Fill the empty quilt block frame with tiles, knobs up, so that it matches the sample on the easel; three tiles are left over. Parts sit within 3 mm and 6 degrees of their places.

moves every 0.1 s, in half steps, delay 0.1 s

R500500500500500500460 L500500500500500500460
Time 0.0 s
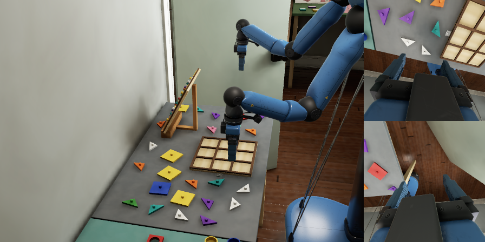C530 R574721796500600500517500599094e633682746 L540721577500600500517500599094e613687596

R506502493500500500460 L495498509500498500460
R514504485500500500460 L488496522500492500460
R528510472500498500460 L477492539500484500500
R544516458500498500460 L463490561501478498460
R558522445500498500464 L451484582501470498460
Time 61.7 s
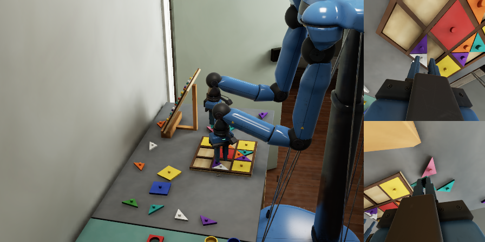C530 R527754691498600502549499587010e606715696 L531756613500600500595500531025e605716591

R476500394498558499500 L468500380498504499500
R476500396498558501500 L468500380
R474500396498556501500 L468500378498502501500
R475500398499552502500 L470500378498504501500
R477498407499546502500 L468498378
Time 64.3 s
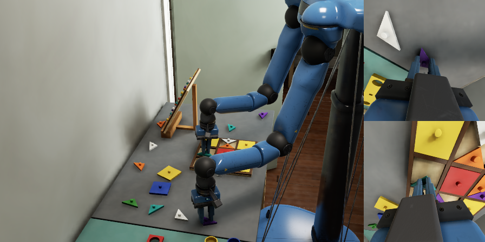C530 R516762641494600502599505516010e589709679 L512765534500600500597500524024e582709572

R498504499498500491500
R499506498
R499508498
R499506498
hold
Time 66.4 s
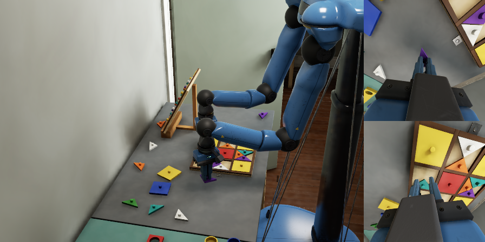C530 R517755650500600500599500516025e588709681 L514754586499600501592501540010e593714588

R527498615 L506500634502488499500
R531500624 L506500634502490499500
R529500624 L506500634504490501500
R529500624 L508500635504488501500
R531500624 L506500632504488501500
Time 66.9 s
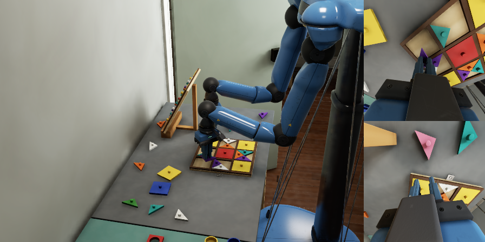C530 R525754683500600500599500516025e601714693 L517754624498600502587500550010e592713595

R531502624 L505500615504490501500
R528500621 L502502594502492501500
R524500606 L501508566501494504500
R520500586 L499516541498496506500
R515500562 L499520520498498506500
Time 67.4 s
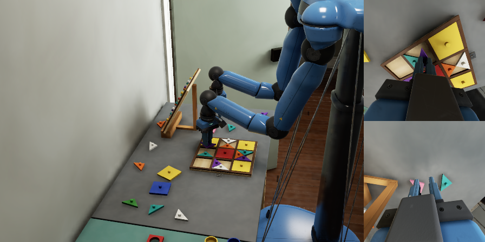C530 R533754714500600499599500516025e609715699 L518756650496600503583502556010e587711605

R510500540 L498518506498498506500
R505500520 L499512498
hold
L500500500
hold
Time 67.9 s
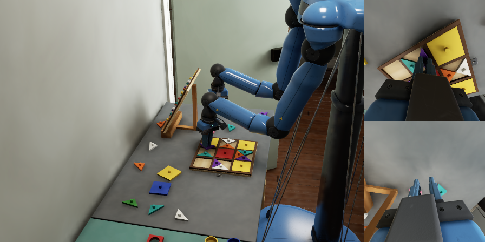C530 R535754722500600500599500516025e609715700 L517759651493600502582505557010e587711606

L500500500
L500506500
L501510498
L501510498
L500508500
L502504501
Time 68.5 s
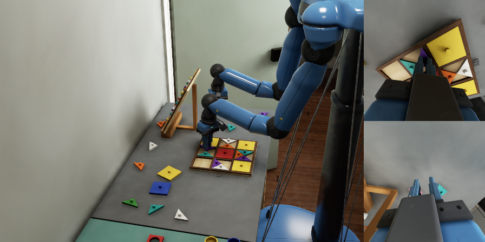C530 R535754722500600500599500516025e609715700 L517761651493600502582505557010e587711606

L504500499
L504500499499500496500
L502502501496500491500
L500502500496500491500
L500502500498500491500
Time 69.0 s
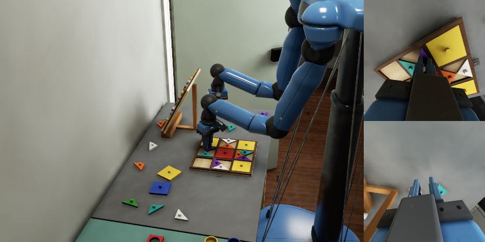C530 R535754722500600500599500516025e609715700 L518762651496600501582503557010e586711606

L498506501
L498508501
L499506502
hold
hold
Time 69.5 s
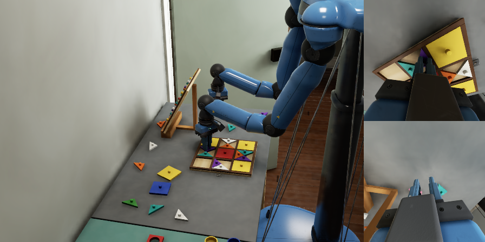C530 R535754722500600500599500516025e609715700 L517763651500600500582500557010e584710608

hold
L500500500
hold
hold
L500500500
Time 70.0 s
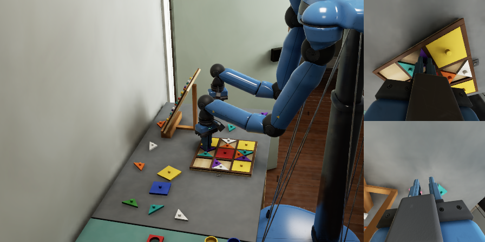C530 R535754722500600500599500516025e609715700 L517763651500600500582500557010e584710608

L500500500500500500515
L500500500500500500508
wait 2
L500494500
L502480501
L499470496500498500507
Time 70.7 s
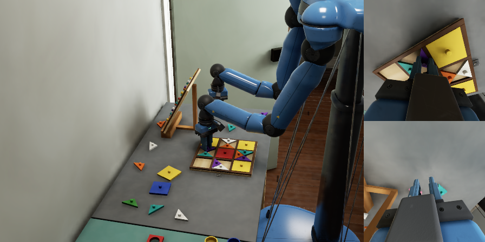C530 R535754722500600500599500516025e609715700 L517763651500600500582500557018e584710608

L495468480500494500500
L489474462500490500500
L483488440500484500500
L475496415500478500500
L468500394500470500500
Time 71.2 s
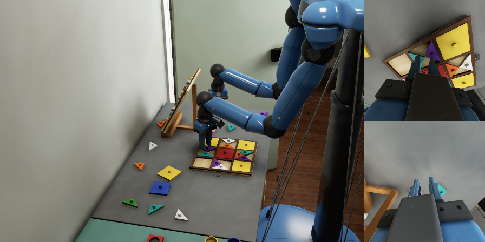C530 R535755722500600500599500516025e609715700 L515756643500600500577500564025e584710605

L465500381500466500500
L463498376500466500500
L463500374498466499500
L463500374498466499500
L463498376498466499500
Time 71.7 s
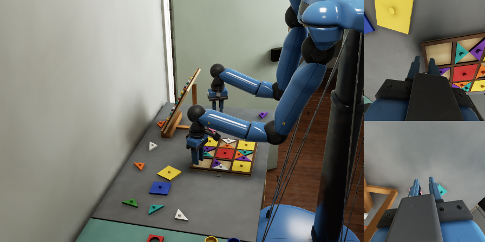C530 R535754722500600500599500516025e609715700 L506756610500600500554500584025e583711595

L463498376498466501500
L461500374499466502500
L461500376500466500500
L463498376498466499500
L463498374498464501500
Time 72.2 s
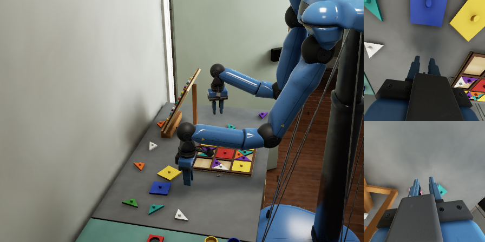C530 R535754722500600500599500516025e609715700 L495756576501600501523499597025e574707584

L464498381498466501500
L469500399498472501500
L476504421499478502500
L483512446500486500500
L490514468498492499500
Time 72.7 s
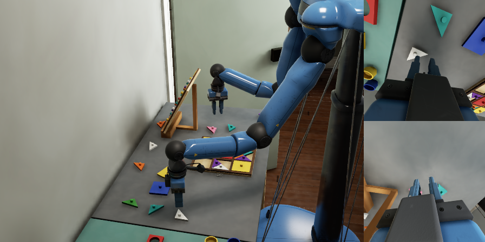C530 R535754722500600500599500516025e609715700 L487757546500600500494500600025e562699572

L495508488
L499500498
L500498500
hold
L502504499
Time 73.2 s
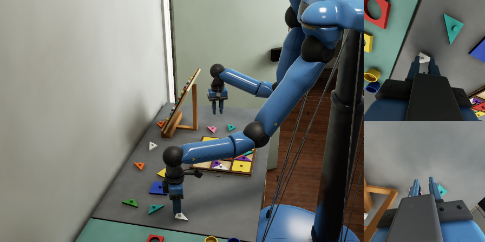C530 R535755722500600500599500516025e609715700 L485758542500600500491500600025e560697570

L505514495
L508522494
L505524495
L502520499
L500514500
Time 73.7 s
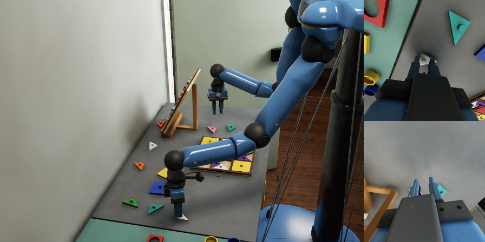C530 R535754722500600500599500516025e609715700 L486763541500600500491500600025e561697569

L500510500500500500475
L500504500
hold
hold
hold
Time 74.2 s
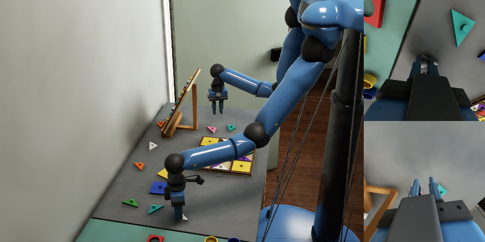C530 R535754722500600500599500516025e609715700 L486765541500600500491500600013e560697569

hold
L500494500
L500478500
L503466505
L512462516500502500500
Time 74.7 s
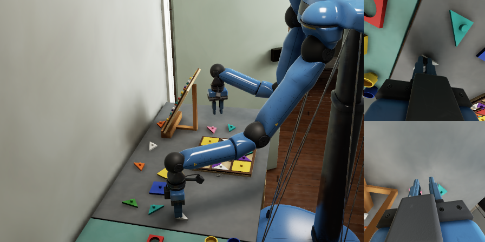C530 R535754722500600500599500516025e609715700 L486763540500600500491500600010e561697569

L525466530500506500500
L540472546501512498500
L553480564501516498500
L567490582501518498500
L577498591501522496500
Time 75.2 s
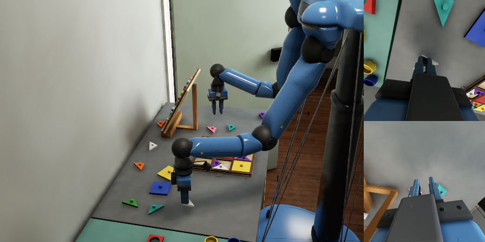C530 R535754722500600500599500516025e609715700 L495755551500600499499501600010e570705575

L579500593501524496500
L578502595501522496500
L580502596501522496500
L580502596501522498500
L581502594501522498500
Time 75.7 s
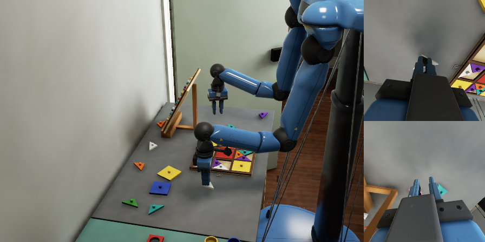C530 R535754722500600500599500516025e609715700 L516754577502600499520501598010e592714586

L579502593501524496500
L578502595501524496500
L578502595501522496500
L578500595501522498500
L578500595501522498500
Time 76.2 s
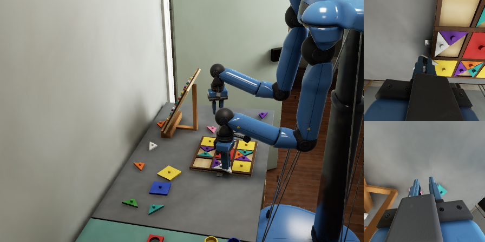C530 R535754722500600500599500516025e609715700 L538754603504600497541501591010e611716589

L579502593501522496500
L576502589501522496500
L564504577501518496500
L550506561503514497500
L536514543503510497500
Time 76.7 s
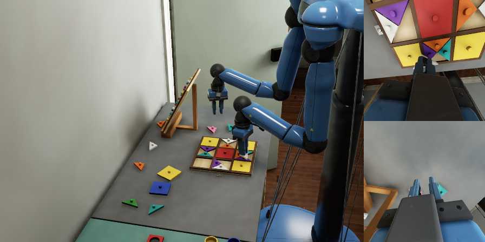C530 R535754722500600500599500516025e609715700 L558754627504600496558501581010e618716585

L522520527503506497500
L511522513503502497500
L503520503503500497500
L500510500502500499500
hold
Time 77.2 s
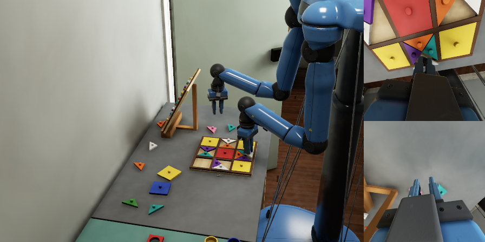C530 R535754722500600500599500516025e609715700 L563759634507600498562497578010e618716584

hold
L502504501
L502510501
L500510500
L499506502
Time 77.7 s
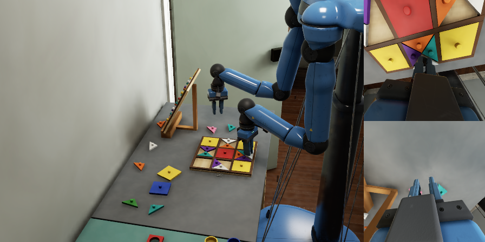C530 R535754722500600500599500516025e609715700 L563761634507600498563497578010e619716583

L495502503
L493500502
L496502501501500504500
L498502499502500509500
L502502499504500509500
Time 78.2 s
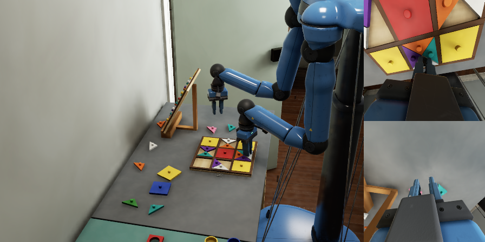C530 R535755722500600500599500516025e609715700 L562762634505600499563498578010e619716583

L502502499502500509500
L504506499
L504508499
L502506499
hold
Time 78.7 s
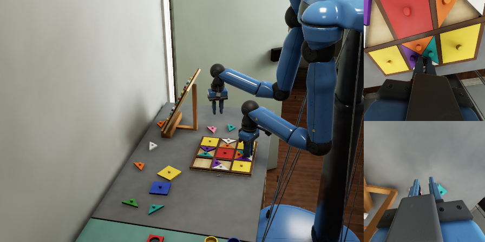C530 R535754722500600500599500516025e609715700 L563763634500600500563500578010e621715581

hold
L500500500
hold
hold
hold
L500500500500500500514
L500500500500500500508
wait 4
R505500503500496500500 L500494500
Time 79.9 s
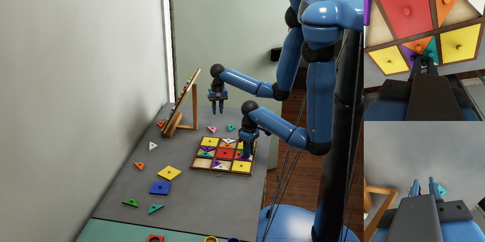C530 R535754722500600500599500516025e609715700 L563763634500600500563500578018e621715581

R518500509500486500500 L500480500
R538502520500474500500 L496470499500500500507
R561504535500456500500 L484468500
R577504545500444500500 L467474499500502500500
R582504549500442500500 L447486498
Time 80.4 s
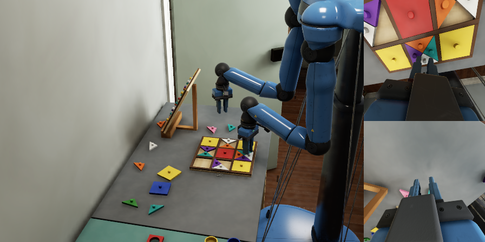C530 R543755727500600500593500536025e615716698 L561758634500600500563500578018e620716582

R575504543500448500500 L424496498
R556504531501460498500 L403500499500502500500
R532502521502474499500 L391500498
R512500509 L387500497
L385500496499502502500
